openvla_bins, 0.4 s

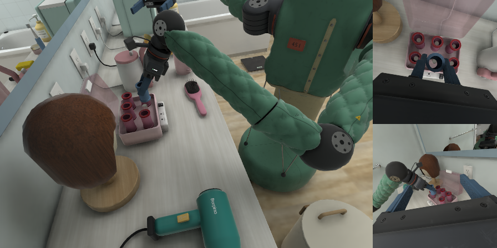R -135 -403 715, -37 74 -56, -91 -18 37, 110. L -146 -119 668, -48 67 57, -14 -70 70, 37. Camera 1384, -10 -69 -72

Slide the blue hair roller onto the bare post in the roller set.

128 128 128 128 128 128 255 120 130 137 128 128 128 62
